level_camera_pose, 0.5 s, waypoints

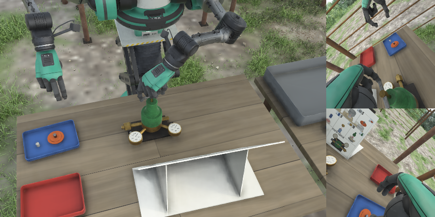R -306 749 702, 0 100 0, 29 0 -96, 48, tips 15 15 124, 24 79 125, 6 79 125, -10 40 66, -21 39 60. L -7 779 716, 0 100 0, 89 0 46, 43, tips 14 -7 125, 15 -85 125, 6 -45 63, -10 -42 56, -22 -42 51. Base. Camera 982, 3 76 64, 100 -4 0
R423687425500600500529500404048t500500500i500500500m500500500r500500500l500500500 L498695429500600500589500546043t500500500i500500500m500500500r500500500l500500500 B500500500

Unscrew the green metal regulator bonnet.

Rt500501500i500500499m500501500l500500499 L498694429500600500562500578028t501487499i500511500r499498499l501501500 B500501500
